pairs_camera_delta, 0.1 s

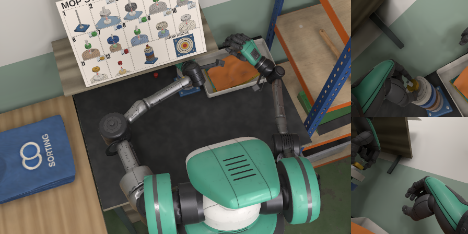R 208 -282 1844, -76 -33 55, -28 -60 -75, 20, tips 15 29 124, 21 64 125, 4 65 125, -12 64 122, -28 67 109. L 40 -202 1776, -3 21 98, 35 92 -19, 20, tips 17 -22 124, 15 -69 125, 7 -44 69, -10 -41 63, -22 -41 56. Base. Camera 1709, -4 -41 -91

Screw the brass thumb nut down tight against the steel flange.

R: position x=+0 y=+0 z=+0 thumb thumb_x=+0 thumb_y=+0 thumb_z=+0 index index_x=+0 index_y=+0 index_z=+0 middle middle_x=+0 middle_y=+0 middle_z=+0 ring ring_x=+0 ring_y=+0 ring_z=+0 little little_x=+0 little_y=+0 little_z=+0 | L: grip=-18 thumb thumb_x=-3 thumb_y=-13 thumb_z=-2 index index_x=+2 index_y=+12 index_z=-2 middle middle_x=+0 middle_y=+0 middle_z=-1 ring ring_x=+0 ring_y=+0 ring_z=+0 little little_x=+1 little_y=+0 little_z=-1 | base forward=+0 left=+0 turn_left=+0.0
